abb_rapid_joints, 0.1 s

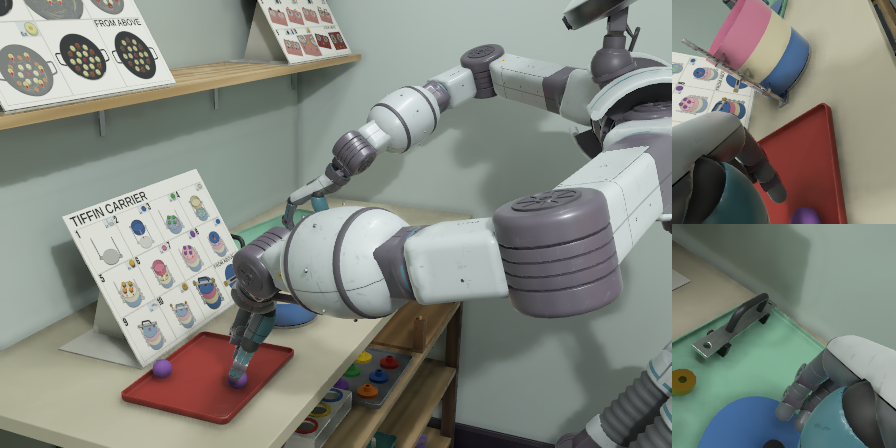R joints 125 54 -121 106 49 -54 82, 773 -284 58, 0 1 -100, 99 -17 0, 51, tips 21 22 153, 30 93 155, 6 93 155. L joints 105 74 -96 104 100 -36 -57, 701 377 54, 33 11 -94, -32 95 0, 26, tips 21 -26 153, 22 -90 155, 8 -54 92. Torso joints 459. Base. Camera 280 1416 635, 23 -93 -29, -97 -24 1
T_ROB_R: MoveAbsJ [125.2,53.7,-120.9,106.1,49.3,-53.7,81.6], vmax, fine, tool0;
T_ROB_R: g_MoveTo 50.5;
T_ROB_R: Set_thumb [21.5,22.4,153.1];
T_ROB_R: Set_index [29.9,93.2,154.7];
T_ROB_R: Set_middle [5.8,93.3,154.5];
T_ROB_L: MoveAbsJ [105.0,73.8,-96.3,104.5,100.0,-35.9,-56.8], vmax, fine, tool0;
T_ROB_L: g_MoveTo 25.9;
T_ROB_L: Set_thumb [21.2,-25.9,153.3];
T_ROB_L: Set_index [22.3,-90.5,154.7];
T_ROB_L: Set_middle [8.2,-54.0,92.5];
Set_torso [458.7];
Set_base [0.0,0.0,0.0];

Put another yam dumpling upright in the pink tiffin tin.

T_ROB_R: MoveAbsJ [125.3,53.7,-120.9,106.2,49.3,-53.7,81.6], vmax, fine, tool0;
T_ROB_R: g_MoveTo 50.3;
T_ROB_R: Set_thumb [21.4,22.7,153.1];
T_ROB_R: Set_index [29.8,93.0,155.0];
T_ROB_R: Set_middle [5.8,93.1,155.2];
T_ROB_L: MoveAbsJ [103.2,73.4,-96.5,103.9,99.5,-34.1,-57.4], vmax, fine, tool0;
T_ROB_L: g_MoveTo 25.5;
T_ROB_L: Set_thumb [21.4,-26.0,153.3];
T_ROB_L: Set_index [22.2,-90.6,154.7];
T_ROB_L: Set_middle [8.1,-54.0,91.8];
Set_base [-0.1,0.0,0.0];
